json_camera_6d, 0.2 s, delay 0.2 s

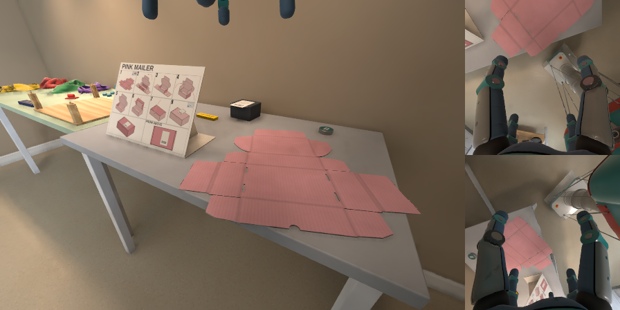R 221 -125 52, 0 87 50, -100 -3 5, 126, tips 0 -73 123, 72 0 123, 0 72 123, -72 0 123. L -16 -158 200, 0 87 50, 100 3 -5, 126, tips 0 73 123, 73 0 123, 0 -73 123, -73 0 123. Base. Head 3 30. Camera 1120, 0 -87 -50
{"right": {"position": [0.221, -0.125, 0.052], "rotation": [-0.055, 0.498, -0.866, -0.998, -0.029, 0.047], "gripper": 0.126, "thumb": [0.000, -0.073, 0.123], "index": [0.072, 0.000, 0.123], "middle": [0.000, 0.072, 0.123], "ring": [-0.072, 0.000, 0.123]}, "left": {"position": [-0.016, -0.158, 0.200], "rotation": [0.054, -0.498, 0.865, 0.999, 0.026, -0.047], "gripper": 0.126, "thumb": [0.000, 0.073, 0.123], "index": [0.073, 0.000, 0.123], "middle": [0.000, -0.073, 0.123], "ring": [-0.073, 0.000, 0.123]}, "base": [0.000, 0.000, 0.000], "head": [0.054, 0.522]}

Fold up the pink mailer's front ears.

{"right": {"position": [0.222, -0.126, 0.056], "rotation": [-0.055, 0.495, -0.867, -0.998, -0.030, 0.047], "gripper": 0.126, "thumb": [0.000, -0.073, 0.123], "index": [0.072, 0.000, 0.123], "middle": [0.000, 0.072, 0.123], "ring": [-0.072, 0.000, 0.123]}, "left": {"position": [-0.014, -0.158, 0.205], "rotation": [0.053, -0.494, 0.868, 0.999, 0.027, -0.046], "gripper": 0.126, "thumb": [0.000, 0.073, 0.123], "index": [0.073, 0.000, 0.123], "middle": [0.000, -0.073, 0.123], "ring": [-0.073, 0.000, 0.123]}, "base": [0.087, 0.001, -0.156], "head": [0.053, 0.522]}
